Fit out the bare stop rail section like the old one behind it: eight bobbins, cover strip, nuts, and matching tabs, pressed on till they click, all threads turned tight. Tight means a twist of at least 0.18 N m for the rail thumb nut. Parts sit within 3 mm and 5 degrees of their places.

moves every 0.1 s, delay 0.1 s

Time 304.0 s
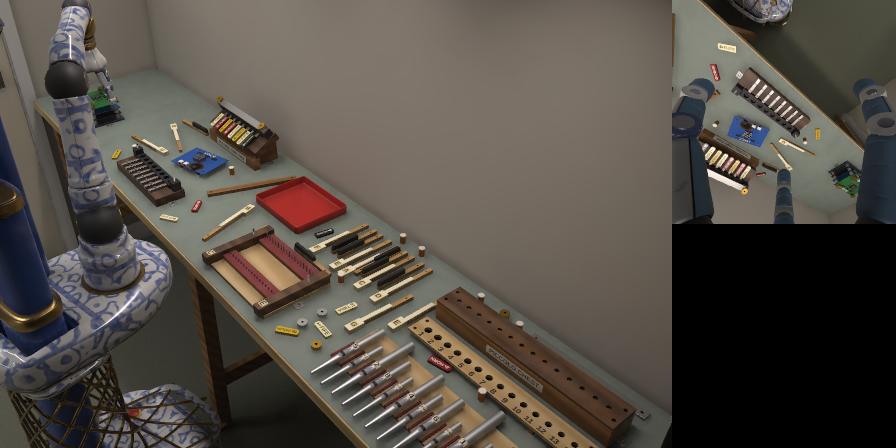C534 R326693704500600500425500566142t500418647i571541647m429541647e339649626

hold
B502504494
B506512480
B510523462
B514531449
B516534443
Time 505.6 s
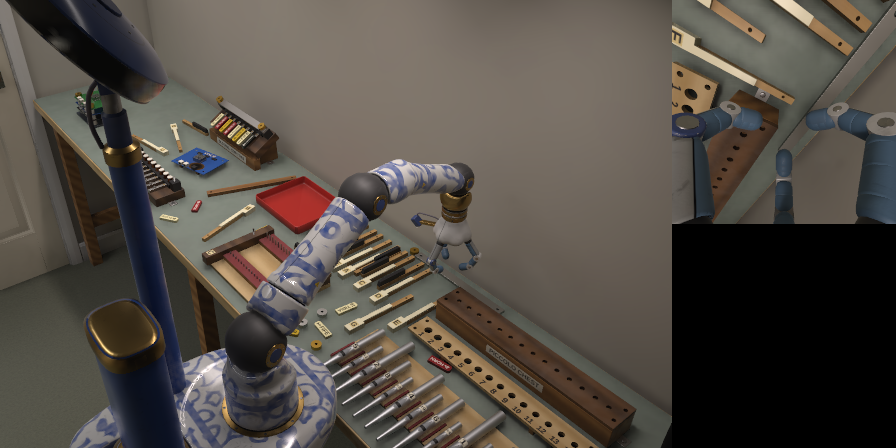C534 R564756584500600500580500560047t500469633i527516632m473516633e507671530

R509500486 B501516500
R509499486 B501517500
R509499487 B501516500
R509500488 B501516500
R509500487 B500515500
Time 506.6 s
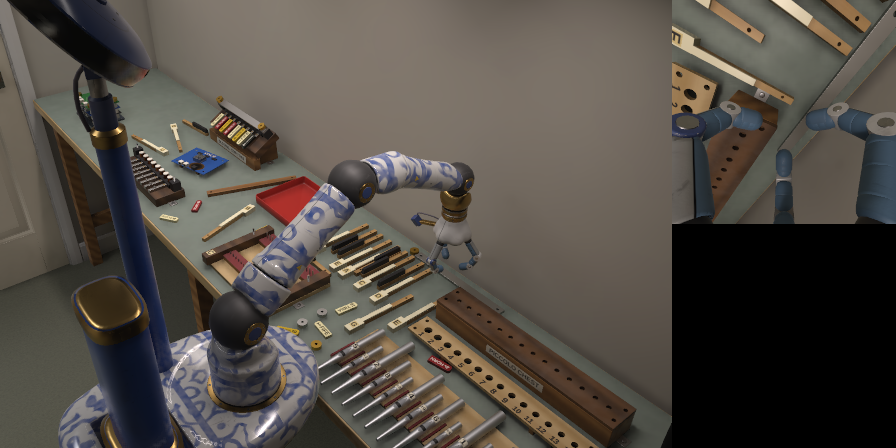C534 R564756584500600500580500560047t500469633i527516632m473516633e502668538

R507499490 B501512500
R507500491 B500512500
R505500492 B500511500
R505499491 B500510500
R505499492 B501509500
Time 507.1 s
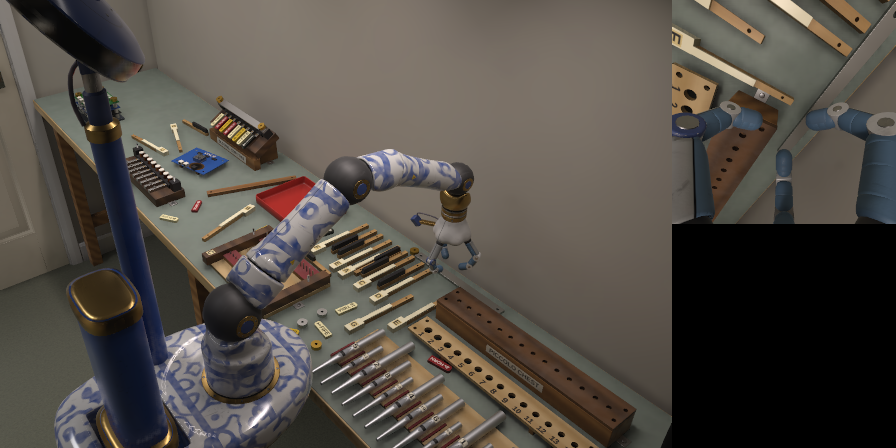C534 R564756584500600500580500560047t500469633i527516632m473516633e500667541

R505500493 B501508500
R504500494 B500507500
R503500494 B500507500
R503499495 B500506500
R503500496 B501505500
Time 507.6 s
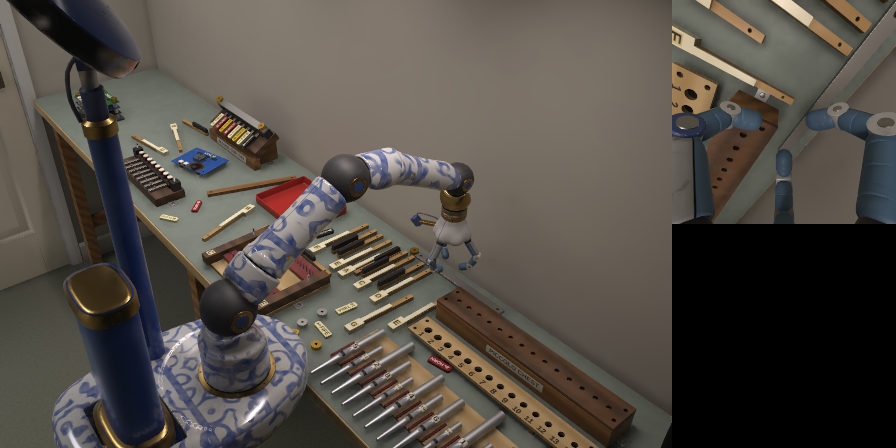C534 R564756584500600500580500560047t500469633i527516632m473516633e499667543

R502500496 B501504500
R502500497 B500503500
hold
B500501500
hold
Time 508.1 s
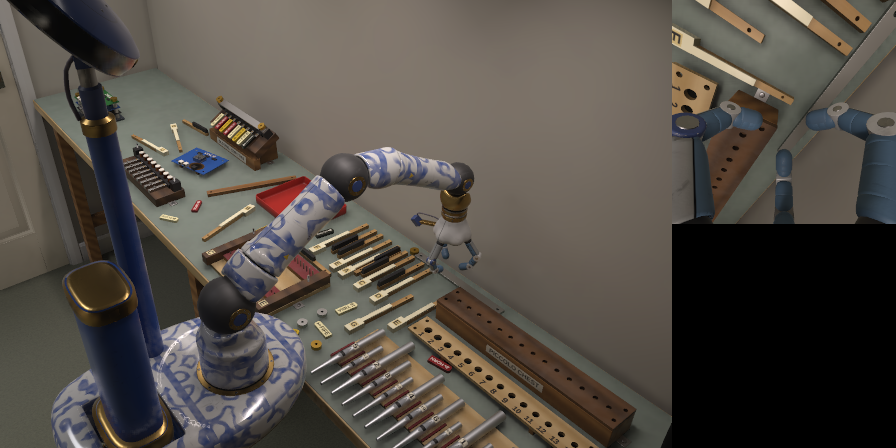C534 R564756584500600500580500560047t500469633i527516632m473516633e498667544

R500500500
hold
hold
hold
R504503508
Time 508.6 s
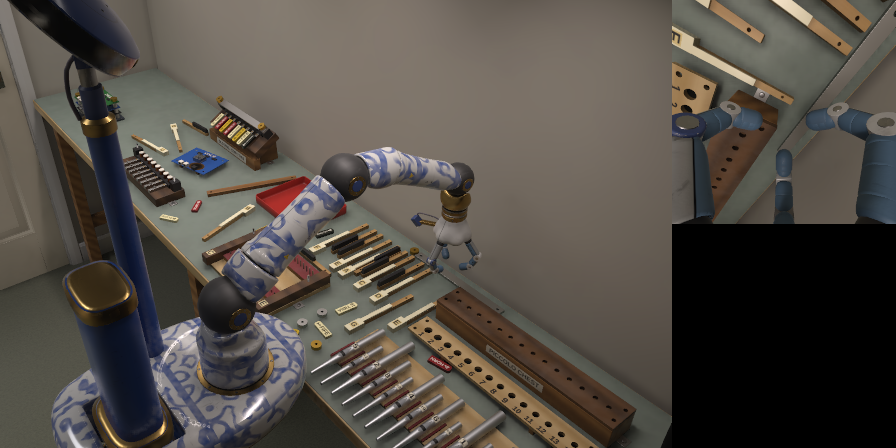C534 R564756584500600500580500560047t500469633i527516632m473516633e498667544

R509508516501500499500
R514515524
R516520527501500499500
R515525524501500498500
R512527518502501498500
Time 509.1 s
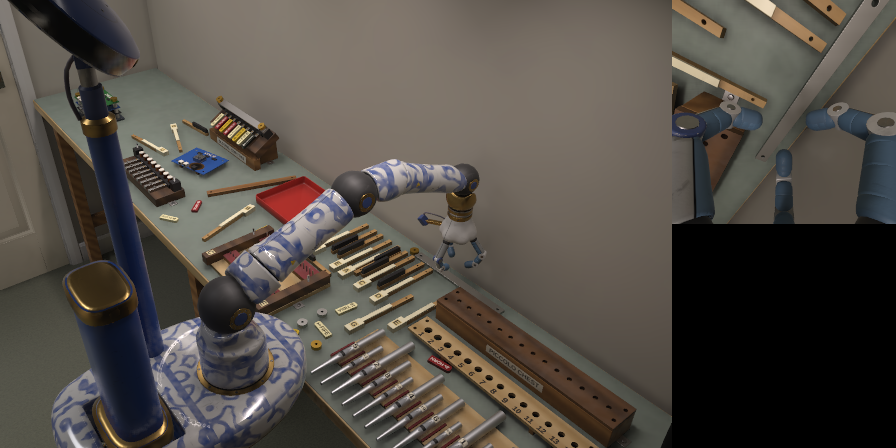C534 R570763595501600501580499560047t500469633i527516632m473516633e503680549

R508523511
R505518507
R502510503
R501503501
hold
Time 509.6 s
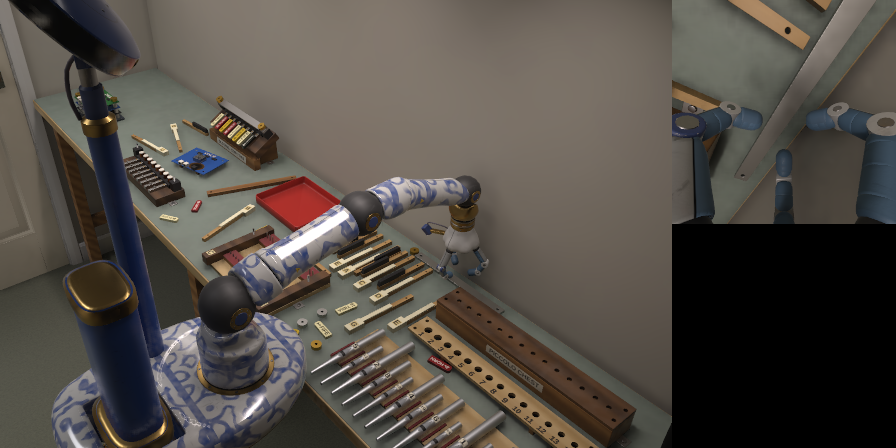C534 R573773599502600502581497559047t500469633i527516632m473516633e506695552

hold
R501506500500500499500
R501512501501500499500
R501513501501500499500
R502510500
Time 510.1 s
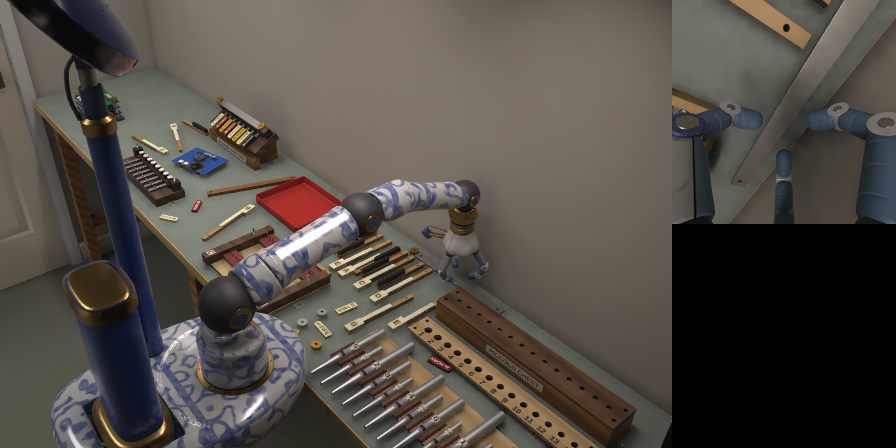C534 R574776600503600503581496559047t500469633i527516632m473516633e507696553

R501506500
hold
hold
hold
R500501501
R501503501501500499500
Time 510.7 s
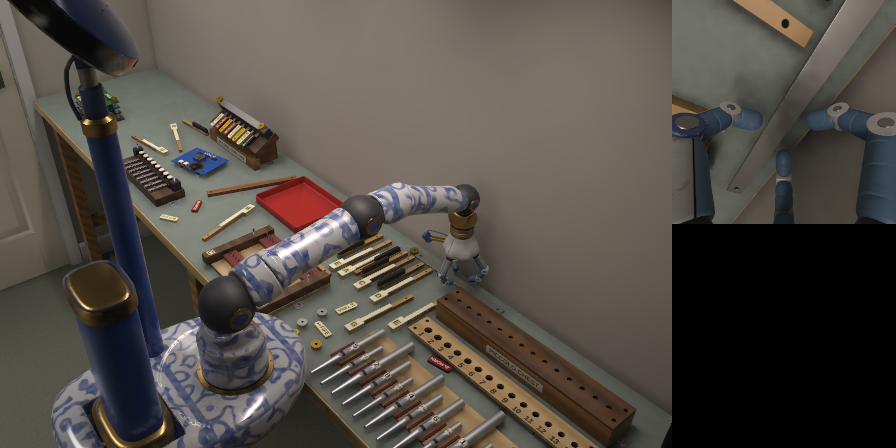C534 R574779600504600503581495559047t500469633i527516632m473516633e507697553

R502504501
R501504501
R500505500
R500505500
R500503500
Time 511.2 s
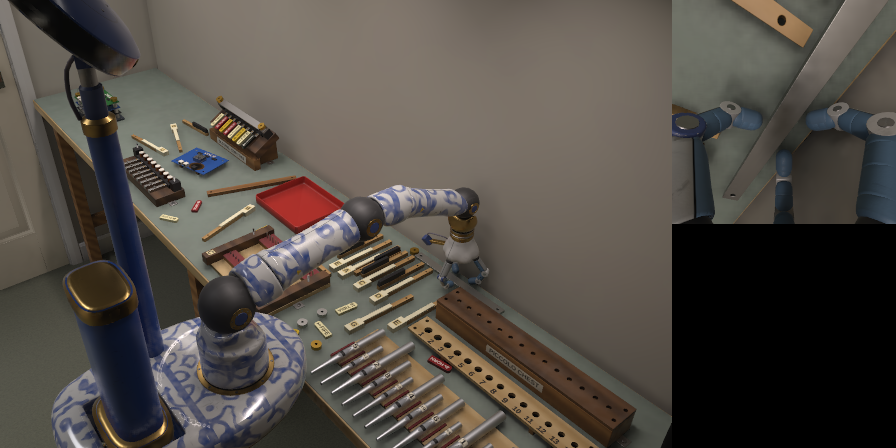C534 R575781600505600504580494559047t500469633i527516632m473516633e507699553

R499502499499500501500
hold
R499502499499500502500
R499502499499500502500
R499502499499500501500
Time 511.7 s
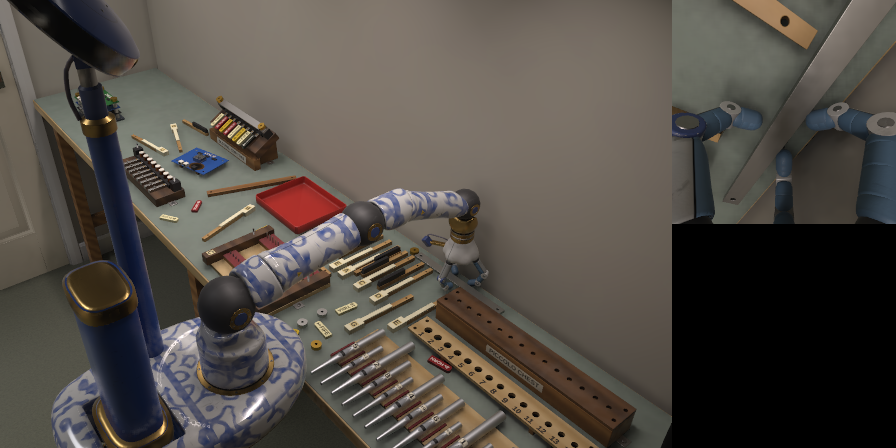C534 R574782600503600502581497559047t500469633i527516632m473516633e507702553

hold
R500502500
R500502500t500499500
R500500500i500500501
hold
hold
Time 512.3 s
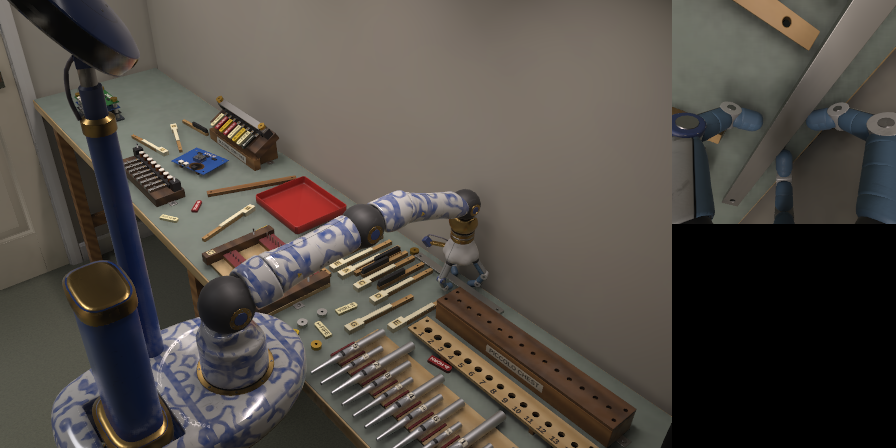C534 R574783600502600501581498559047t500469632i528516633m473516633e508703553

Rt500499501
hold
Rt500499501
Rt500500501i498499500m502499500
Rt500503500i496498500m504497500
R500501500
R500502500t500503500i495497500m504497500
Rt500505500i495497500m504497500
Rt500506500m504498500
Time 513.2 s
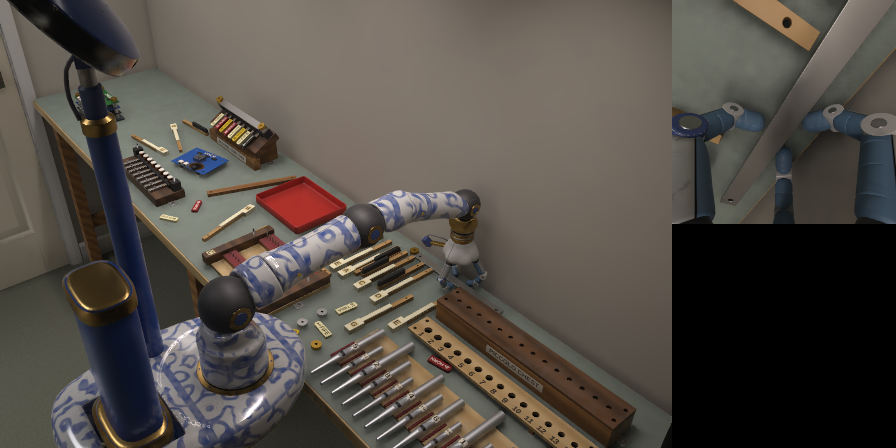C534 R574783600502600502581497559039t500472632i523514633m477513633e508703553

Ri496497500m505498500
Rt500498500i496497500m502499500
R501502500t500498500i495497500m499500500
hold
Ri495497500
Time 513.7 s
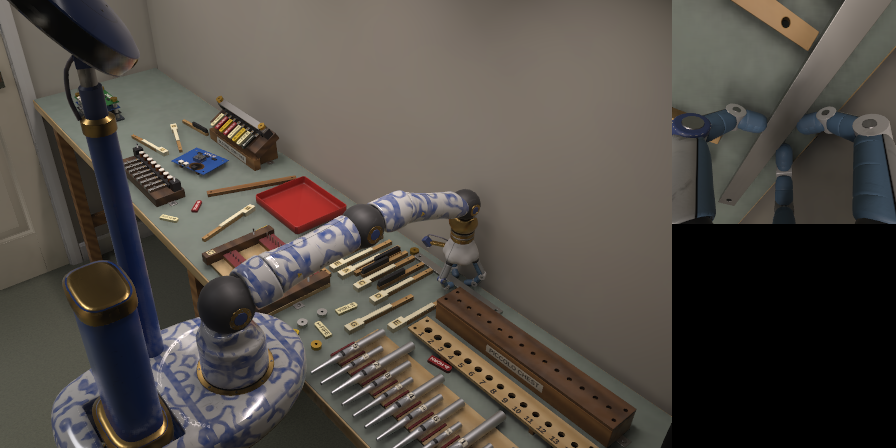C534 R574783600502600502581497559032t500473632i518511633m480512633e508703553

R500502499
Ri495497500
Rt500501501i500499500m501500500
Rt500504499i496497497m505497498
Rt500508497i493495494m509495495
Rt500509496i490492492m511494493
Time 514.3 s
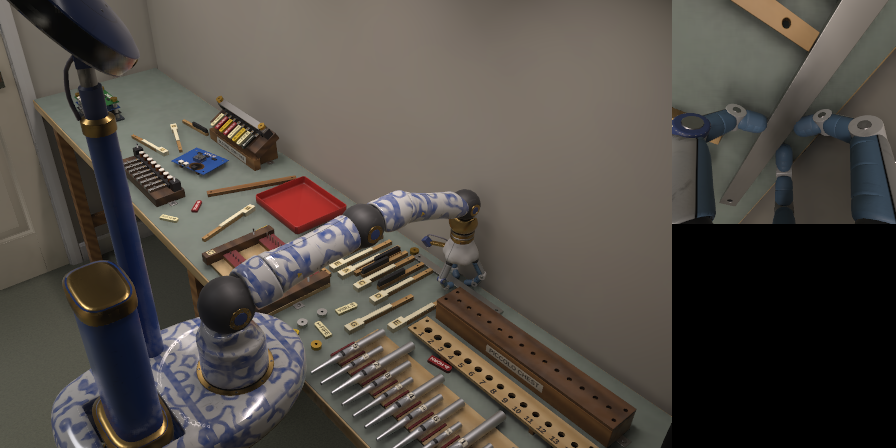C534 R574783600502600502581497559028t500474632i515510632m481511632e508703553

R501502500i492492494m507495496
Rt500509497
Ri495491496m501495499
Ri496491496
Ri494492495m504495497
R501499500
R501495500
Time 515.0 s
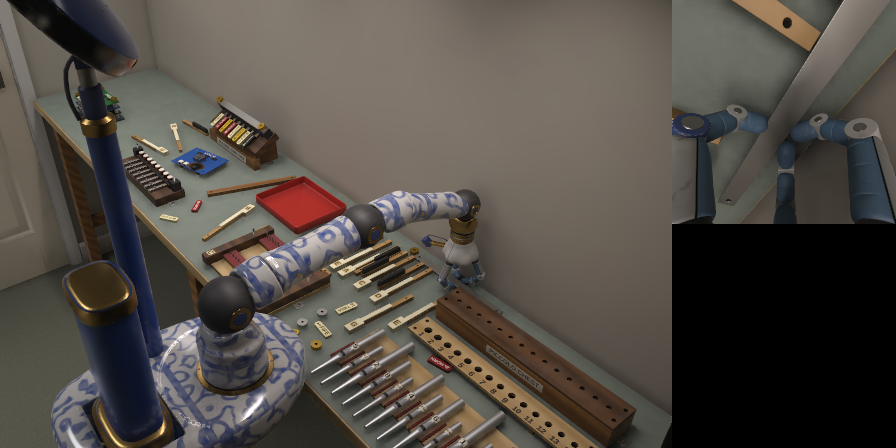C534 R574783600502600501581498559022t500474632i510510631m487510629e508704553

R501491501
R500489501
R500489500
R501490500
hold
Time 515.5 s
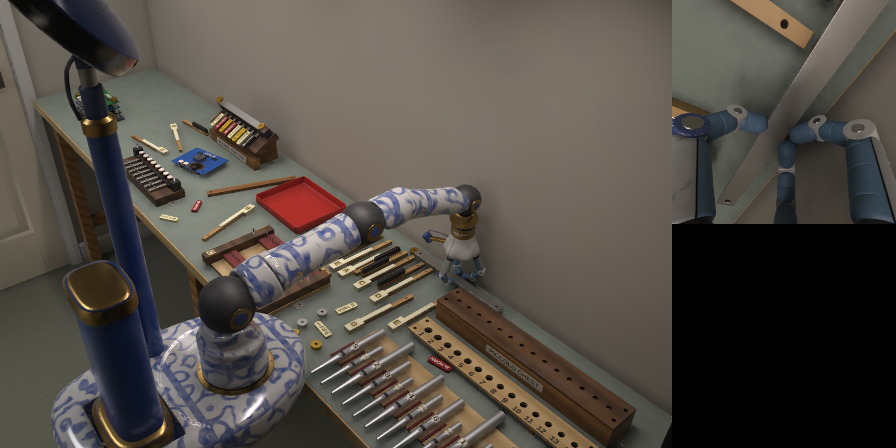C534 R574779600502600502581497559020t500474633i508510630m489510629e507701553

R500498500t500510495i497492496m502495498
hold
hold
R499495499
R498490499
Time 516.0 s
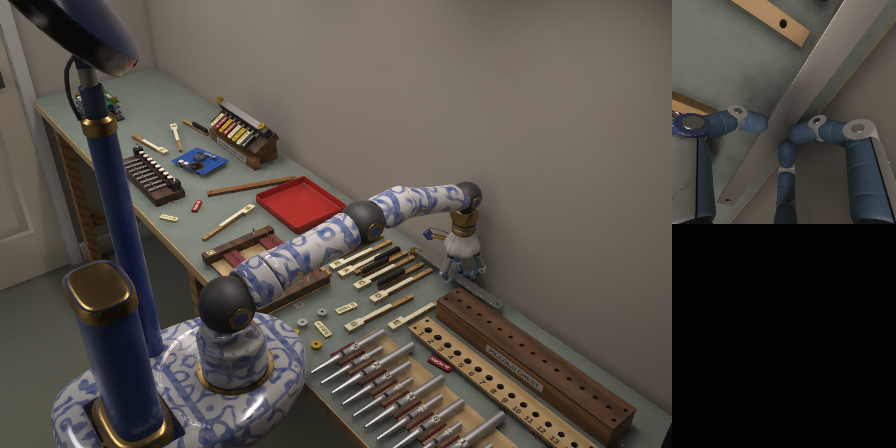C534 R575778600502600502581497559020t500474632i508510630m489510629e507701553

R498488499
R497489499
R495488499
R491486500
R487485503i498491495m501494497
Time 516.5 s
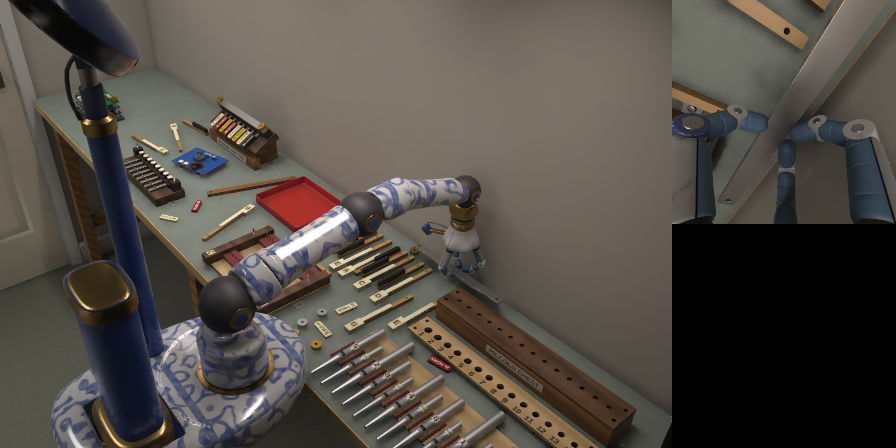C534 R573772599502600502581497559020t500474632i508510630m489510629e506694553

R482484506
R475486507
R468489508500499501500
R462491508
R456493508
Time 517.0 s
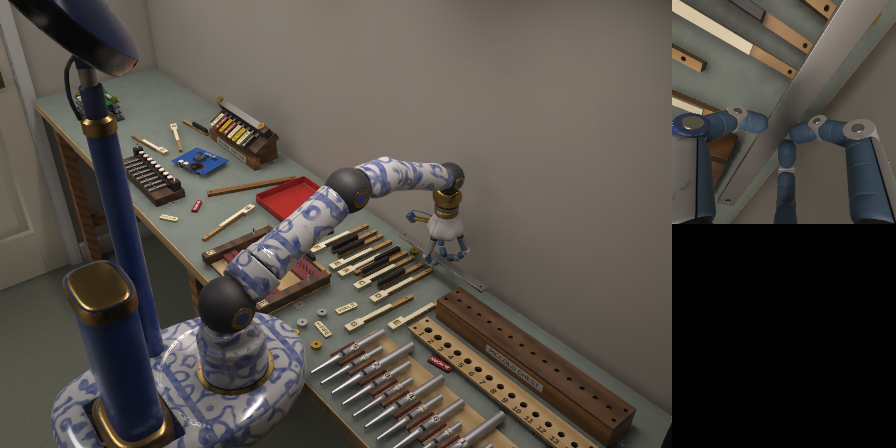C534 R562765603502600502580497559020t500474633i508510630m489510629e499679554

R452495509
R449497510
R447498510
R446498510i499490496
R446498510
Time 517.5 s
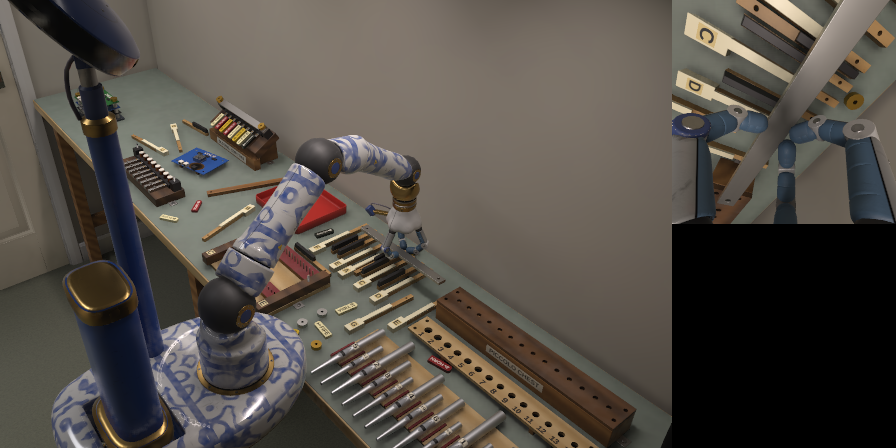C534 R535763608502600502580497560020t500474633i508510630m489510629e484663555

R450498510
R460498508500499501500m500493498
R473499505
R487499503
hold
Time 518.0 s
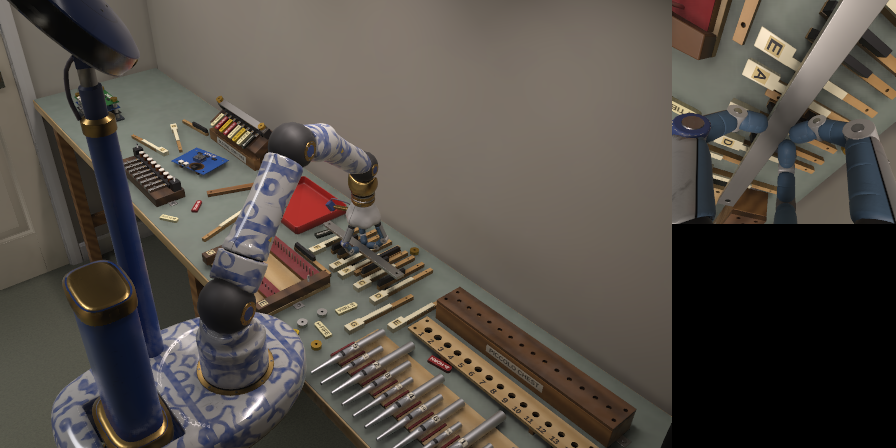C534 R511763614502600502580497560020t500474633i508510630m489510629e472656556

hold
hold
hold
B500502500
B500505500
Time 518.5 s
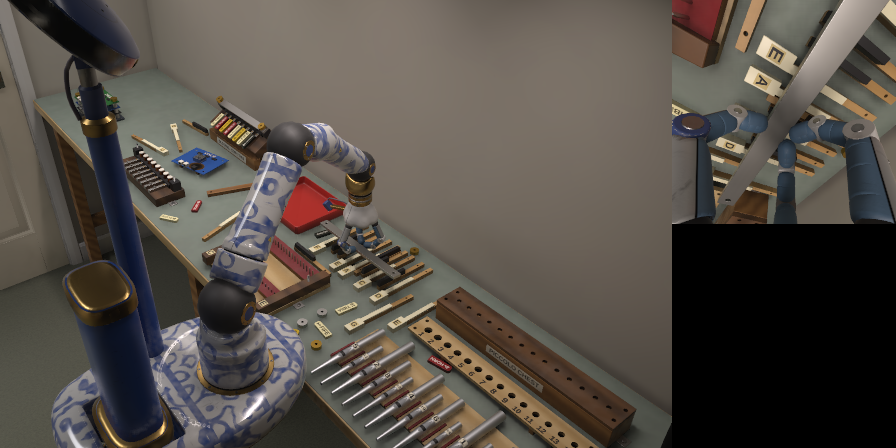C534 R511763614501600502580498560020t500474633i508510630m489510629e472656556

B499509500
B499513500
Rt500511494i500490497 B499517500
B498521500
B498525500
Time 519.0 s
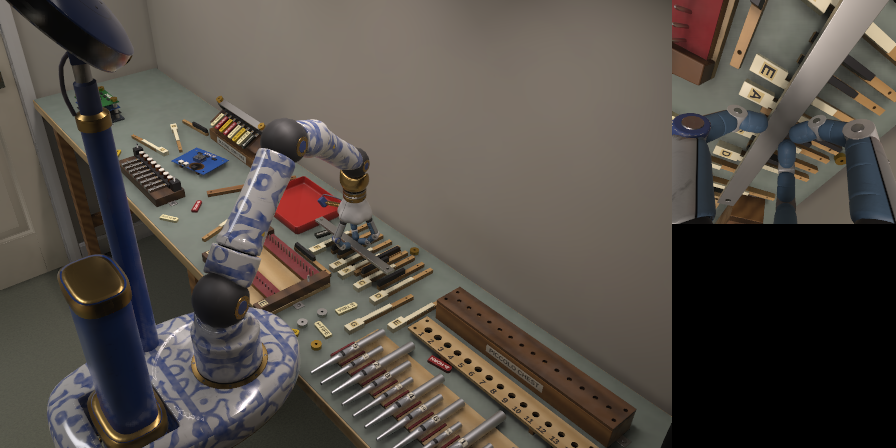C534 R506763619501600502580498560020t500474633i508510630m489510629e468656560

B498528500
B497531500
B497534500
Rm499493499 B497536500
B497539500
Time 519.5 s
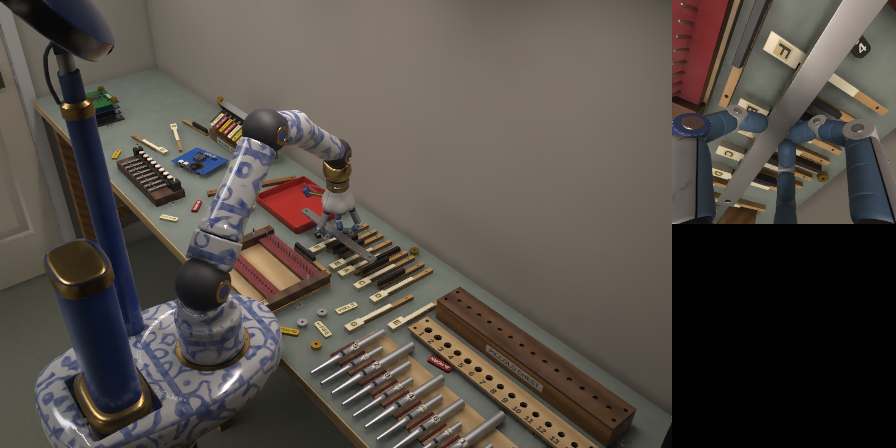C534 R495763632501600502580498560020t500474633i508510631m489510629e458656572

B497541500
B497544500
B496545500
B496547500
R499499499 B496548500
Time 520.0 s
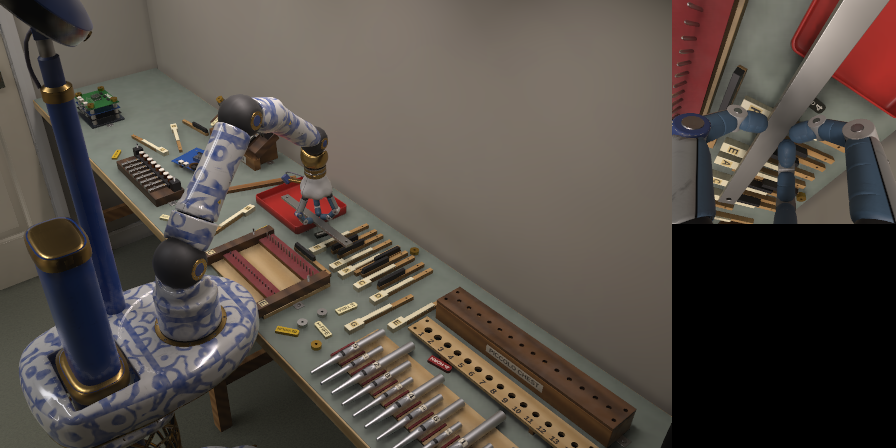C534 R480763650501600502580498560020t500474633i508510631m489510630e443656590

B496550500
Ri501490497 B496550500
R501499499 B496551500
B496551500
B496550500
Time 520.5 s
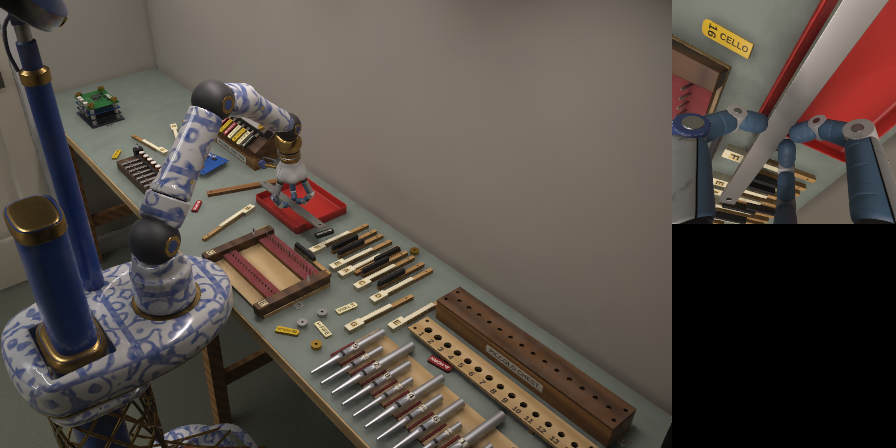C534 R462763671501600502580498560020t500474633i508510631m489510630e425656611

B496551500
B496550500
B496549500
B496547500
B496547500
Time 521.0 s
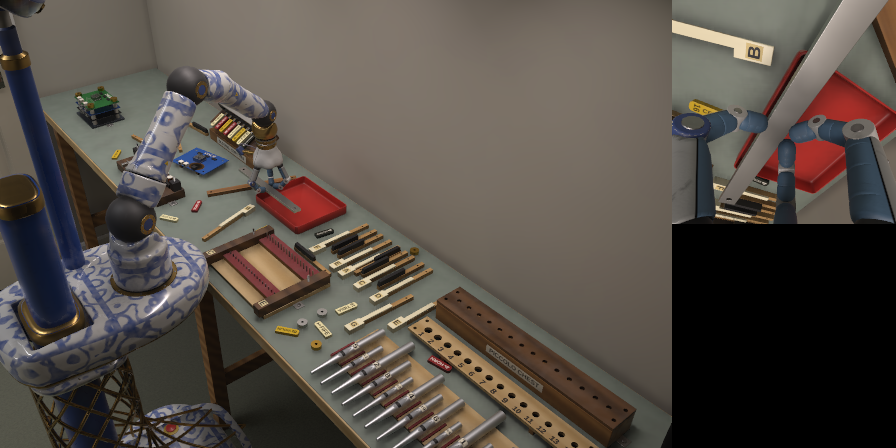C534 R444763692501600502580498560020t500474633i509510631m489510630e407656632

B496544500
B497543500
B497540500
B497538500
B497535500
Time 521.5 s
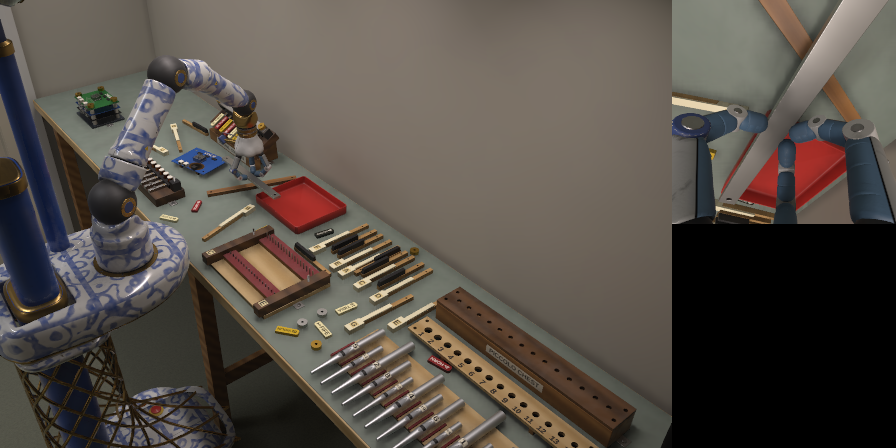C534 R428763710501600502580498560020t500474633i509510631m489510630e391656651

B497532500
Ri502490497m498492498 B498529499
B498525500
B498522500
Rt500510495i495493494m503496496 B498519500
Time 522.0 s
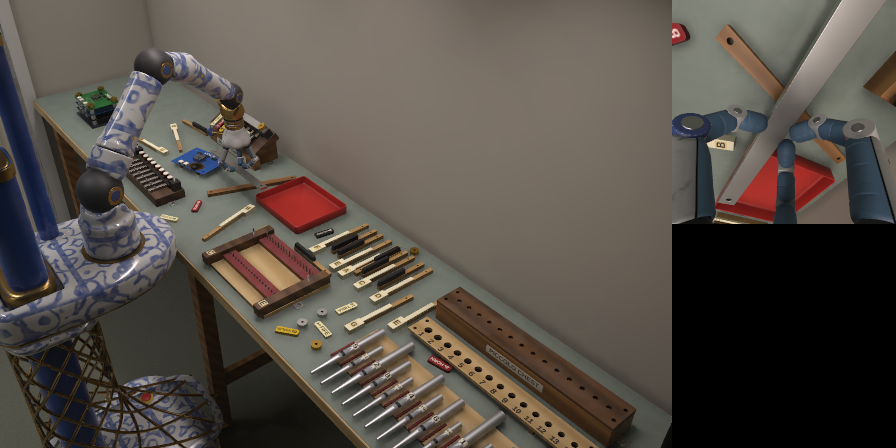C534 R418763722501600502580498560020t500474633i509509631m488510630e380656664

B499515500
B499511500
B500507500
hold
Ri497492496m502495498
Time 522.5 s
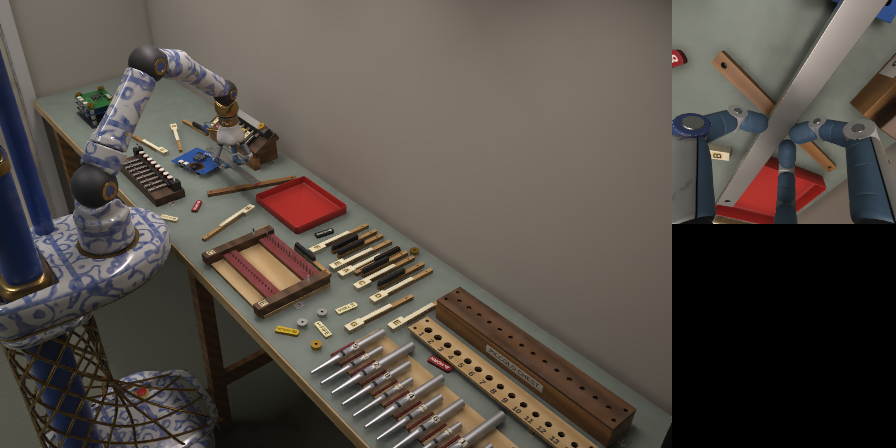C534 R414763727501600502580498560020t500474633i508510630m489510629e375656670

hold
hold
hold
hold
R489496502
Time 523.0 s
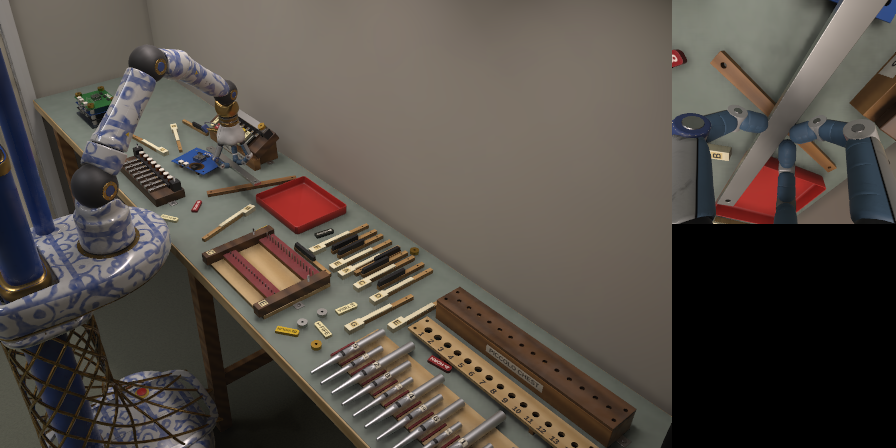C534 R414763727501600502580498560020t500474633i508510630m489510629e375656670

R476493505
R462492507
R452493509
R447494510500500500500
R445494511
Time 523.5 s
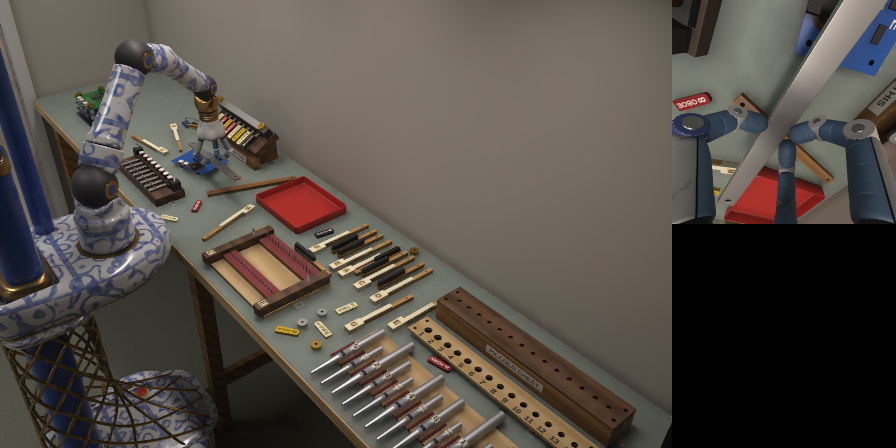C534 R395760731502600502580497560020t500474633i508510630m489510629e367652669

R446494511
R448495511i497491496m501494498
R449496511
R450496510
R454496509501500500500
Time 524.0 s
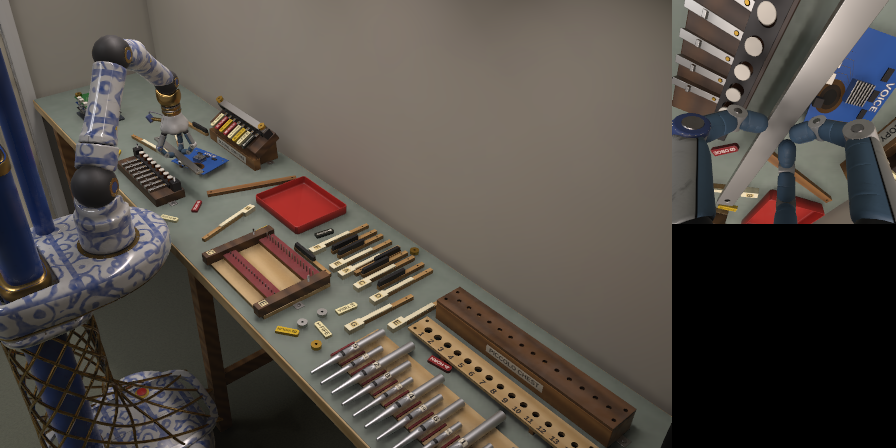C534 R366757738502600502580497560020t500474633i508510630m489510629e353649670

R457497509
R468501507
R479504504
R490503501
hold
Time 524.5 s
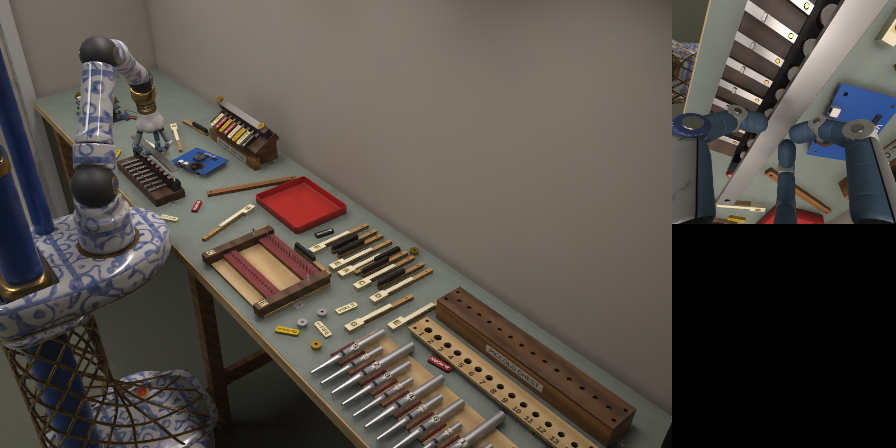C534 R349758742502600503580497560020t500474633i508510630m489510630e344650672

hold
hold
R500504501501499500500
R500508501
R500509500501499499500i498490496
R500507500
